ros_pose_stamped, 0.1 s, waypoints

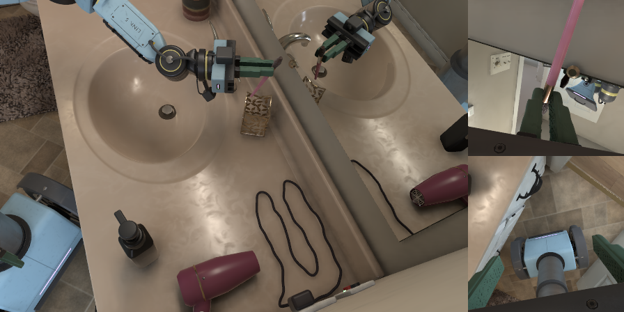R 427 -68 210, 0 0 -100, 0 -100 0, 110. L 654 547 237, 93 37 5, -37 93 4, 10. Camera 761 14 813, -13 46 -88, 91 40 7
right_pose: {position: {x: 0.4270, y: -0.0682, z: 0.2099}, orientation: {x: -1.000, y: 0.000, z: 0.000, w: 0.000}}
right_gripper: {position: 0.1100}
left_pose: {position: {x: 0.6536, y: 0.5465, z: 0.2369}, orientation: {x: -0.115, y: 0.680, z: 0.151, w: 0.708}}
left_gripper: {position: 0.0098}

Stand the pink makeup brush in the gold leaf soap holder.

right_pose: {position: {x: 0.4274, y: -0.0682, z: 0.2100}, orientation: {x: -1.000, y: 0.000, z: 0.000, w: 0.000}}
left_pose: {position: {x: 0.6615, y: 0.5498, z: 0.1989}, orientation: {x: -0.117, y: 0.682, z: 0.150, w: 0.706}}
left_gripper: {position: 0.0000}
